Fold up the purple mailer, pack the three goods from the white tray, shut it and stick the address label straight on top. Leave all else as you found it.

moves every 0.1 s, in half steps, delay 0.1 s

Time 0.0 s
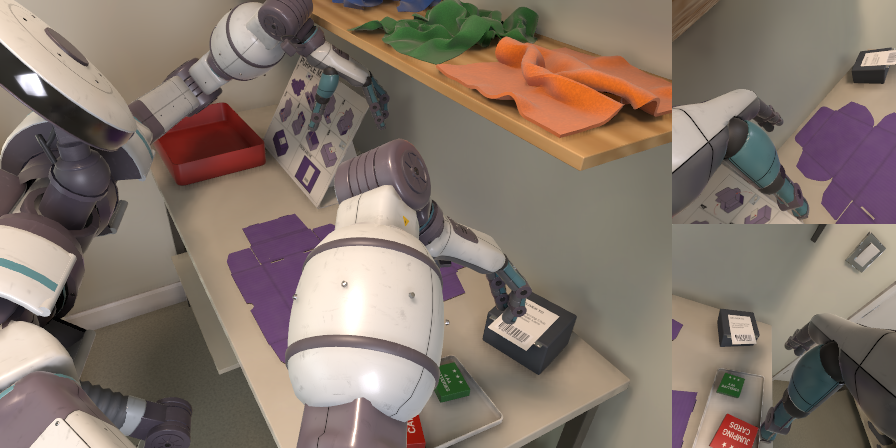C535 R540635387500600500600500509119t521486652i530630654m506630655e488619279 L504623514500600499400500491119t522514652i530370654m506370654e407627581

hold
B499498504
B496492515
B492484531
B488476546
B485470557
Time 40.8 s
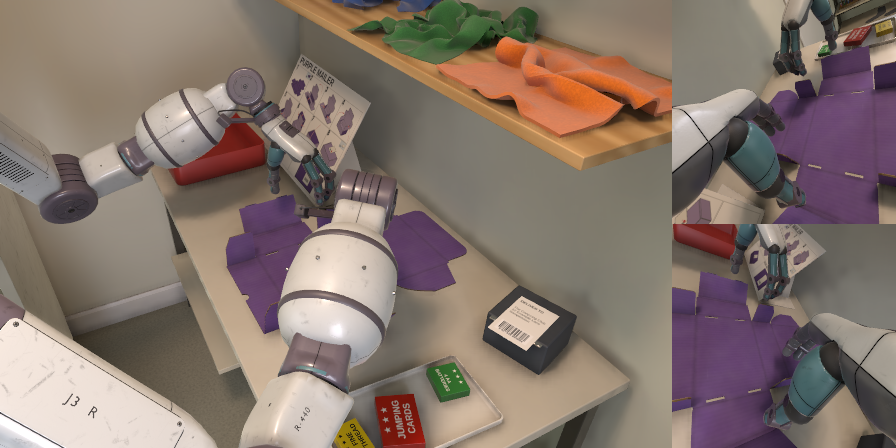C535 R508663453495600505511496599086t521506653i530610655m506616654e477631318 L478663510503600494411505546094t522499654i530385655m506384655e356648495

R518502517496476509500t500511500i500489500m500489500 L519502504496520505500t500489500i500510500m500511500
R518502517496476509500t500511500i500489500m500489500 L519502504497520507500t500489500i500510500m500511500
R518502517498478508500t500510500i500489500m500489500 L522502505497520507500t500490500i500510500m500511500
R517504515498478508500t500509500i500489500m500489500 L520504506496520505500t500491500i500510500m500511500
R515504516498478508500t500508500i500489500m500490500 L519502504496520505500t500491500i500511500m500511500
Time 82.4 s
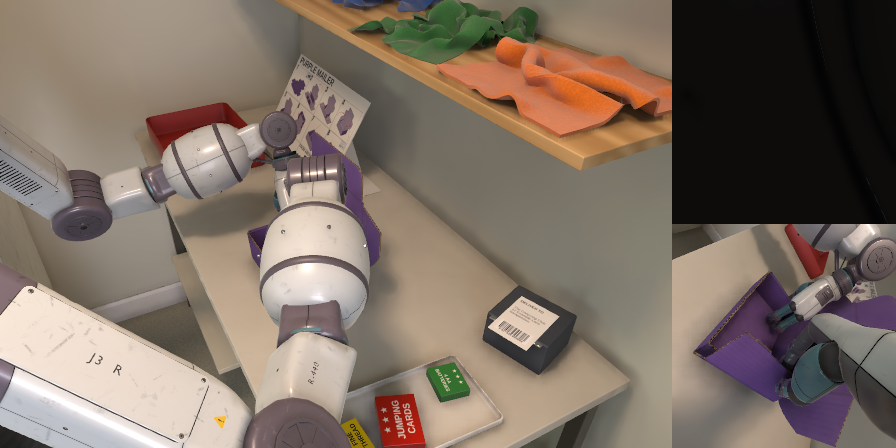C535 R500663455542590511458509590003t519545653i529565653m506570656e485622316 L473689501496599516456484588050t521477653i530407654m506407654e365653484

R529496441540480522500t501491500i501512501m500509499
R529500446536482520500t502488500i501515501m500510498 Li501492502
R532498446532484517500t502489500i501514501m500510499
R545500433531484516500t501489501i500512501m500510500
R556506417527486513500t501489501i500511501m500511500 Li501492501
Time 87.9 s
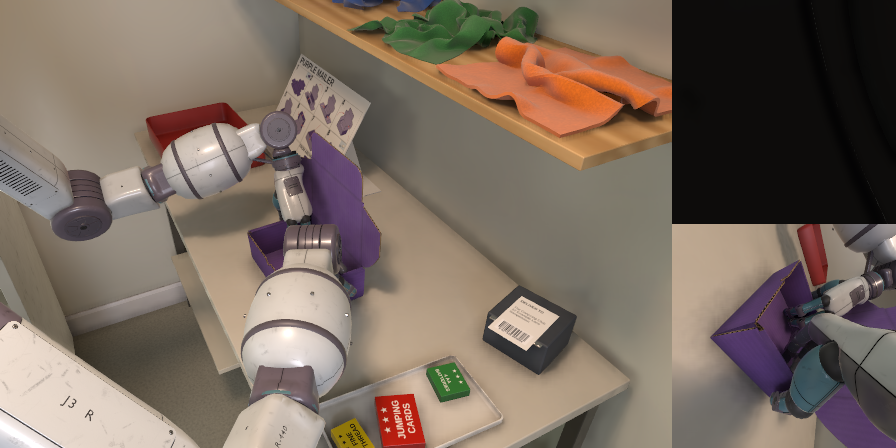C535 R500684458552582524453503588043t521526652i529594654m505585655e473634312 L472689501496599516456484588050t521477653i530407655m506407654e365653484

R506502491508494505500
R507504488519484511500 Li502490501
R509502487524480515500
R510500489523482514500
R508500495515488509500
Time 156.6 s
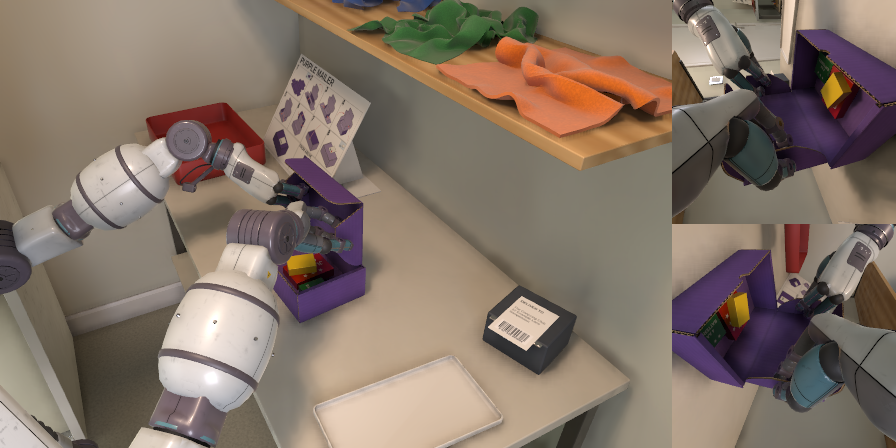C535 R499657460578553533461500592003t522538652i529555652m506568651e436660317 L477657499568553551440500580000t523463651i534445651m507445651e330666458

R480518491507500486500 L478516495510502486500e452502474
R477524486511500481500 L476522489514502481500t502474492i496511495
R474530486513500480500i499484492 L478528483514500477500
R477532486514500477500 L478530483514500477500
R478536488514500477500 L479534485515500476500
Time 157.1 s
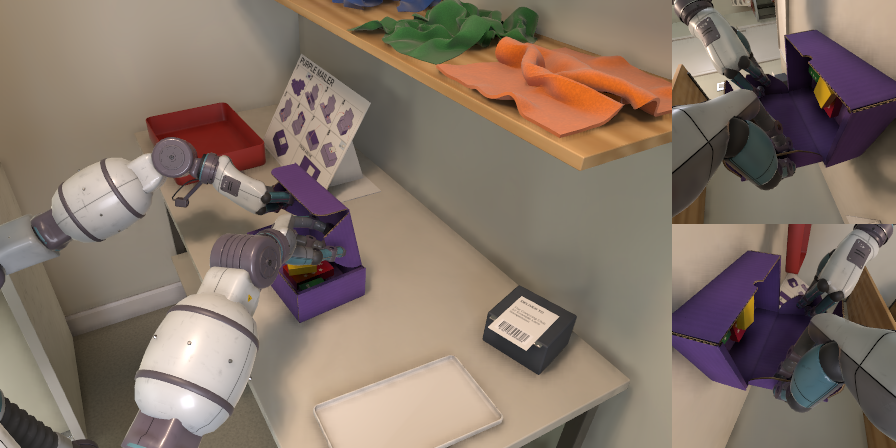C535 R495661458584541537461497592002t522539652i529555652m506568651e425663311 L472660498574540554441501580000t522463652i531446652m506445651e318666452

R481538489514500477500 L482536487517502478500t504474491i498513493
R482542490514500477500 L484536489513500480500e439478515
R486538493511500481500 L487532491510500482500e452478526
R491526496507500488500
R497512499t505525492i499483491 L500508500
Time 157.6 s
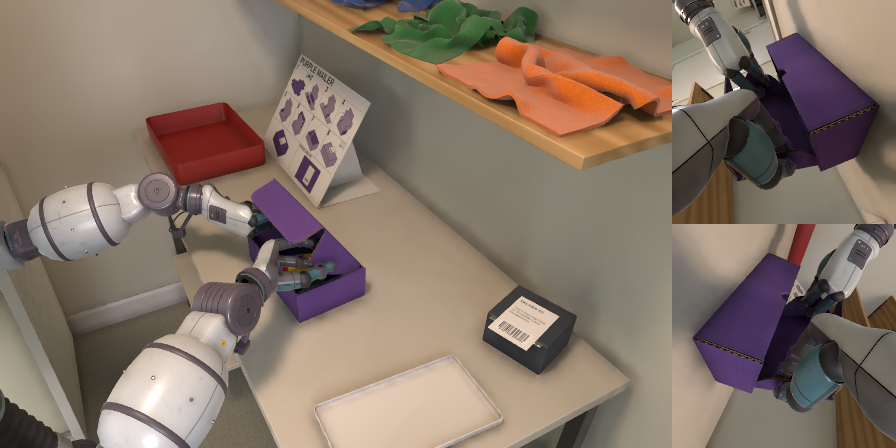C535 R490668455589520540460494591002t521539652i529555652m506568651e409666306 L467667495579519558441502580000t521462652i529445652m506445651e303661452

hold
hold
hold
Rt504520494i499483492
Rt502510498i499492497
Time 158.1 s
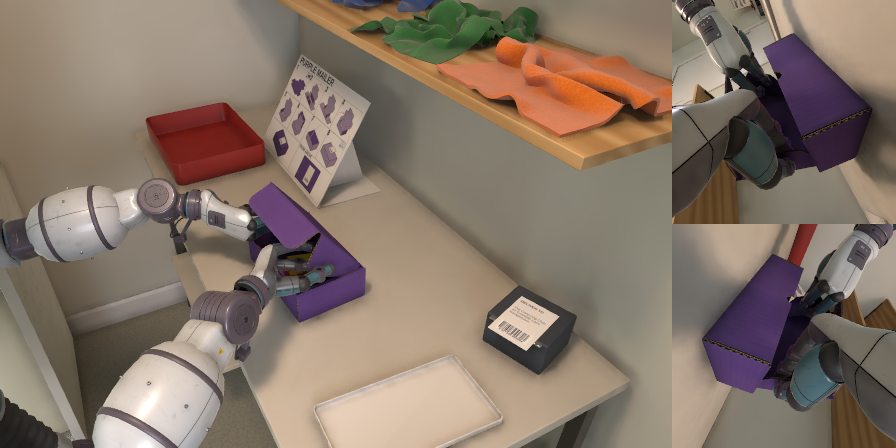C535 R490669455590517541460493591002t521540652i529556653m506568651e407666306 L467667495580517558441503580000t522462652i529445652m506445651e301660454

Rt500499500i500499500
Ri501501500m500501500
Ri501501500 Lt505475492i499515492
Rt501501499i500501500m500502500 L500502500500500500500
Rt501499499i500503500m500503500
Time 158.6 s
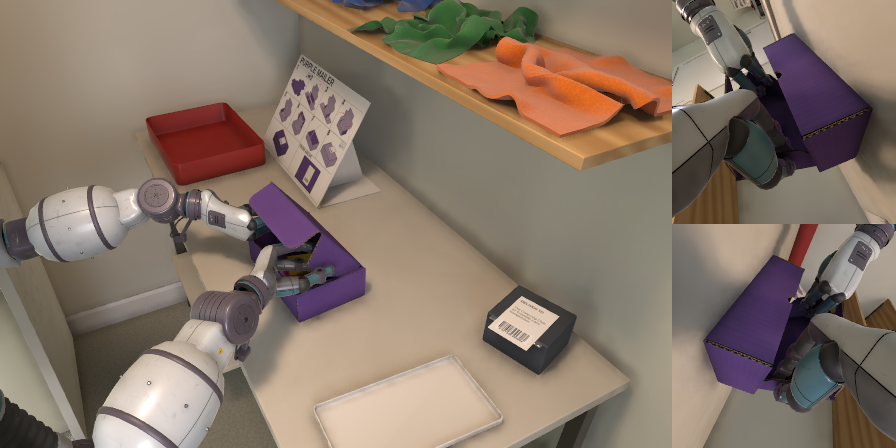C535 R490669455590518541460493591006t520537653i530557653m506569651e407666306 L467667495580517558441503580000t521462652i529445652m506445651e301660454

Rt502496500i500508501m500507501
Rt502492501i500516502m500512503
Rt501489501i500516502m500515503
Rt500490501i500523501m500515502
Rt500490500i500519500m500513501
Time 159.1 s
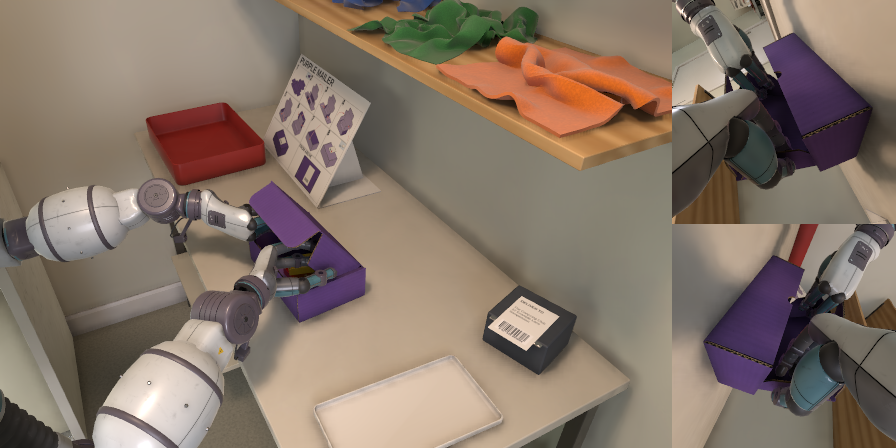C535 R490669455590518541460493591027t522529653i530572654m506582653e407666306 L467667495580516558441503580000t522462652i529445652m506445652e301660454

Rt500494500i500515500
Rt500498500
R499500498t500501500m500500501
R477490482t500502500m500498500
R447476458498500501500t500502500
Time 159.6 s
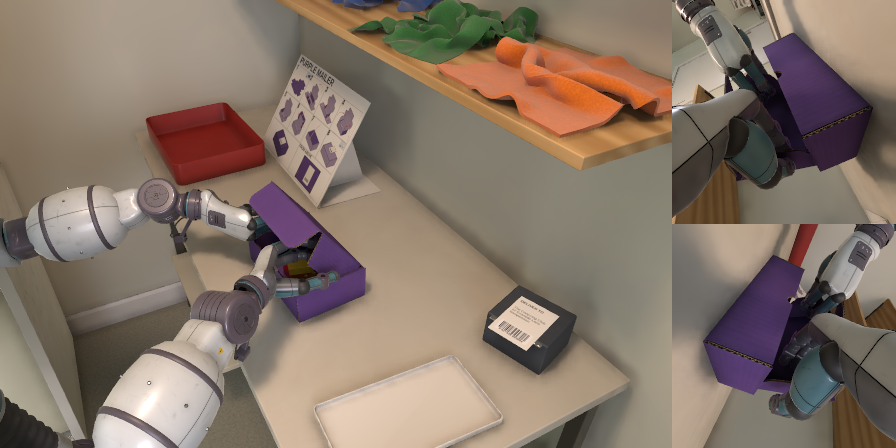C535 R490669455590518541460493591052t521521653i530592655m506595655e407666306 L467667495580516558441503580000t522462652i529445652m506445652e301660454

R435470447493496507500
R448472452485490517500
R465474460478484526500
R470472464476480529500e619450441
R471464469485492540500e568472473
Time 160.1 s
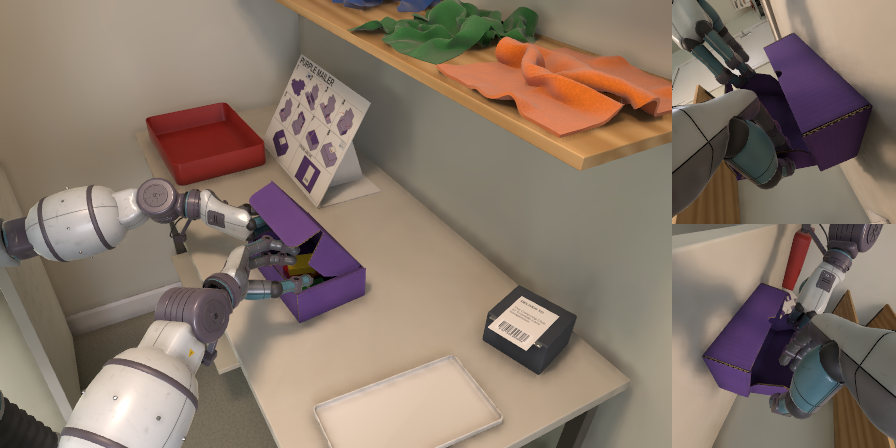C535 R477663444585530544455497589049t521523653i530593655m506593654e411661291 L467667495580516558441503581000t521462652i529445652m506444652e301660454

R470456479499512550500e491508515
R473450491509528556500e438536551
R478444500514534552500
R487446501514534552500
R490450504515534550500
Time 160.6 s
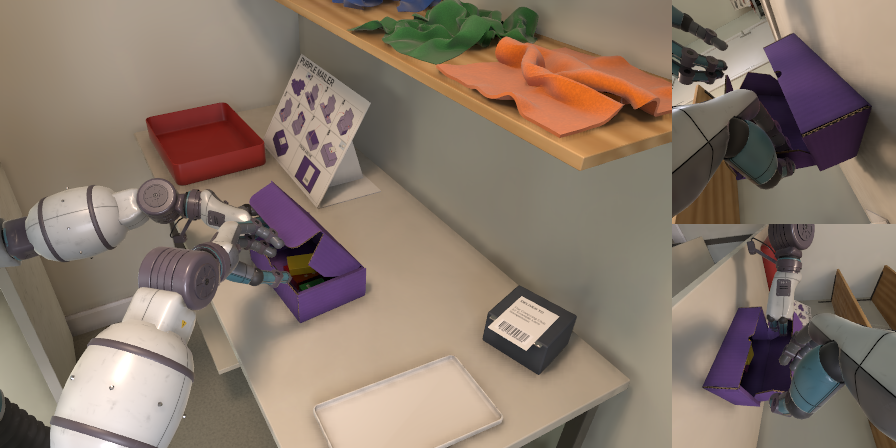C535 R469653439570561537468480593049t521523653i530593655m506593654e410663295 L467667495580516558441503581000t521462652i529445652m506444652e301660454

R494456509514534548500e444530598
R497460514512534549500e484518583
R503466524506538543500e523510580 Lt506476492i499516492m501504498
R508470531500540538500e541504590
R510482538494540532500e550502596
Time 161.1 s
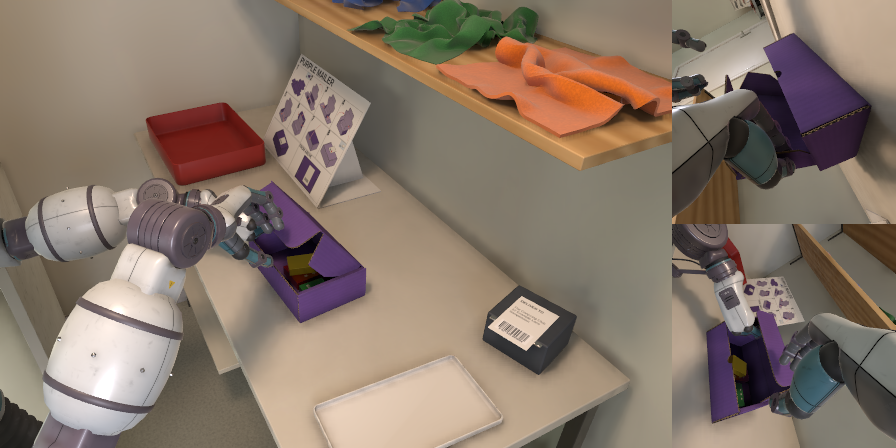C535 R467643442547584526512465593049t521523653i530593655m506593654e404669321 L467667495580516558441503581000t522462652i529445652m507444652e301660454

R511486540493538530500e561496592
R515490542494536528500e572488582
R517492541496534527500e576482575
R518494543495534525500e578476571
R517494541493534526500e580472570
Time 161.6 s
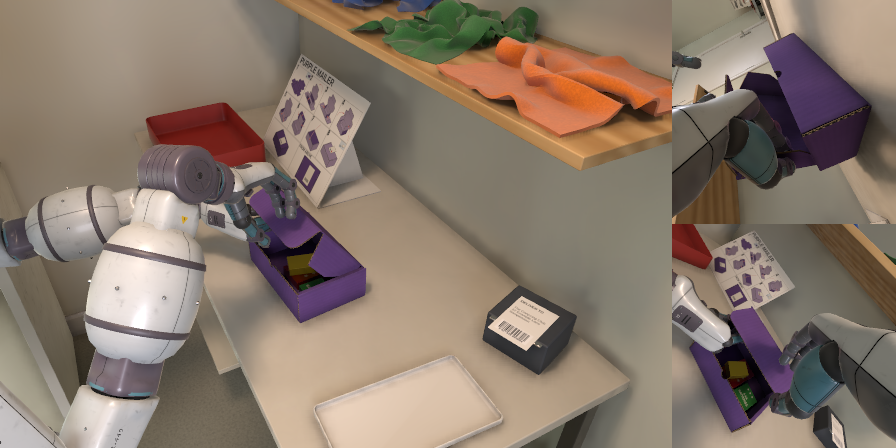C535 R469641450531594511546475585049t521523653i530593655m506593654e418667337 L467667495580516558441503580000t522462652i530445652m507444652e301660454

R518492543493534526500e579466568
R518494543494534528500e575464566
R521494544495534529500e572460565
R521498541495536529500e569458563
R521500536496534527500e559460555
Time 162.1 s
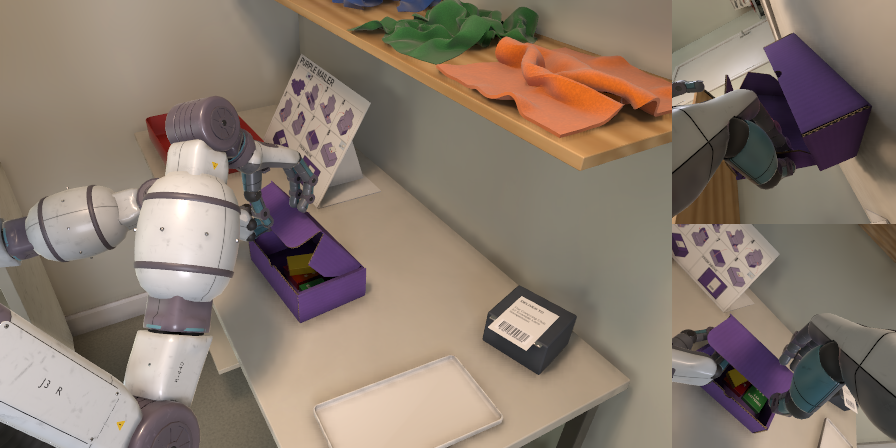C535 R473640460510600499573493568049t521523653i530593655m506593654e437659354 L467667495580516558441503580000t522462652i530445652m507444652e301660454

R518506531495528522500e546466539
R519524526497516514500e546472509
R521546522e552476477 Lt507476492i499516491
R518548513501502502500e548482464
R509528506e535486473
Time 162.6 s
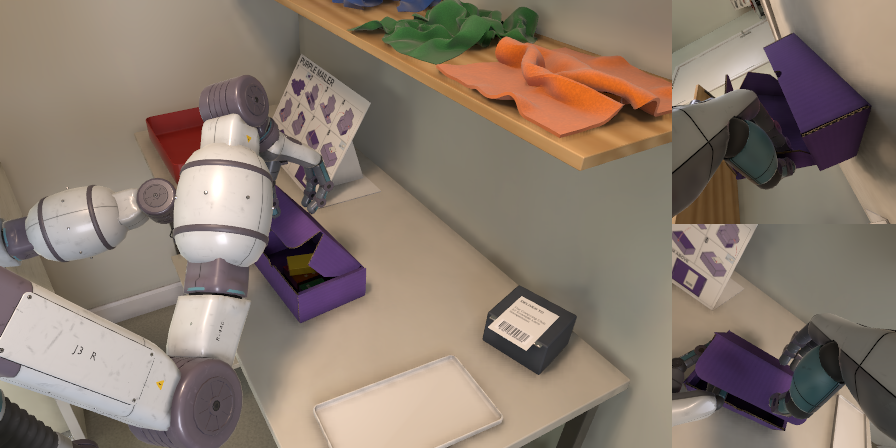C535 R477644468493600495585508552049t521523653i530593655m506593654e450650360 L467667495580516558441503580000t522462652i529445652m507444652e301660454

R504510502e524488482
R500506500e521488484
R500506500e520488487
R500506500e520488487
R502508499e520488487
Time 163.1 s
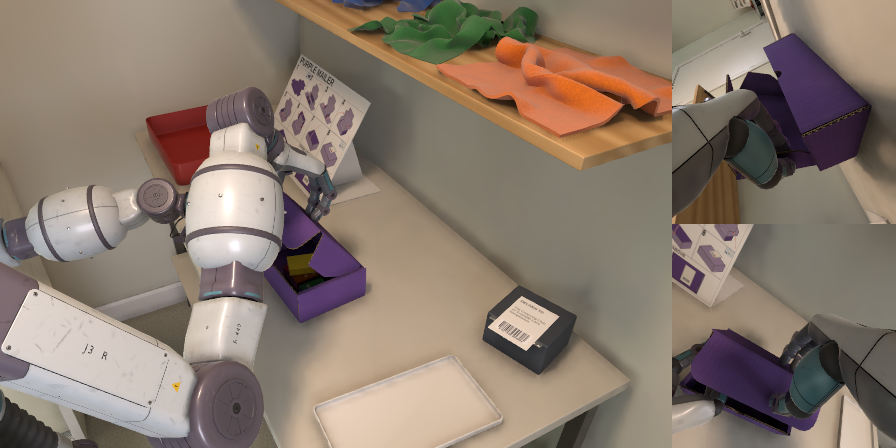C535 R478648468493600496585508551049t521523653i530593655m506593654e457647356 L467667495580516558441503581000t522462652i529445652m507444652e301660454

R500510500e520488487
R500510500e520488490
R500512500e519488488
Re513492491
Rt500501501
